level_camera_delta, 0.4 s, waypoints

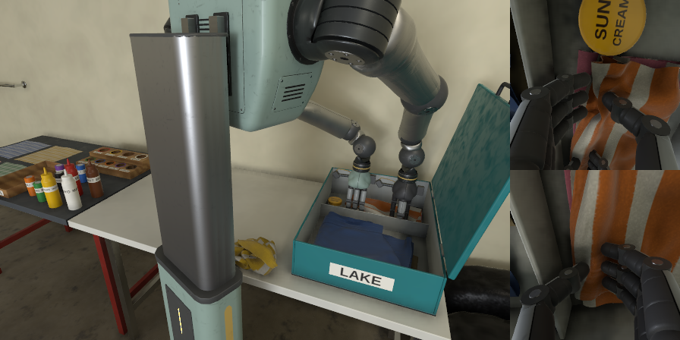R 508 610 947, 0 100 -1, 40 1 92, 13, tips 0 -16 144, 23 16 146, 0 15 147, -23 15 147. L 374 602 1018, -1 100 -1, 41 1 91, 15, tips 0 18 145, 23 -14 147, 0 -15 147, -23 -15 147. Base. Camera 648, 0 41 91, 100 1 0

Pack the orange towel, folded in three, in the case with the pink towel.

R501500501501500500487t500506500i500494500m500492500r500493500 L502500506500500500485t500492500i500509500m500509500r500508500 B500500500
